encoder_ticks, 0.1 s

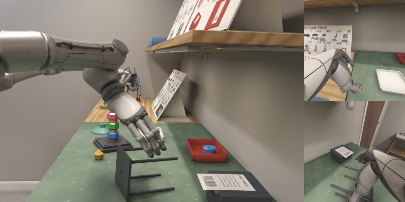R joints 104 91 -94 107 -114 90 -47, 600 -467 133, 46 1 -89, 3 -100 0, 104, tips 8 -21 127, 25 123 129, 7 123 129, -11 124 125. L joints 88 65 -73 103 75 -50 84, 755 150 162, 7 -53 -84, -99 -12 0, 40, tips 12 -12 134, 16 -89 135, 7 -47 80, -11 -43 71. Torso joints 520. Base. Camera 352 -1077 360, 38 91 -18, 93 -38 3
3236,3081,981,3270,754,3077,1514,104,8,-21,127,25,123,129,7,123,129,-11,124,125,3044,2786,1222,3217,2896,1477,3003,40,12,-12,134,16,-89,135,7,-47,80,-11,-43,71,520,0,0,2048

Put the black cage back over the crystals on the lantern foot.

3213,3075,975,3276,740,3064,1540,104,9,-16,129,25,117,132,7,118,132,-11,119,128,3044,2786,1222,3217,2896,1477,3003,40,13,-12,134,17,-90,135,7,-47,80,-11,-43,71,520,0,0,2048
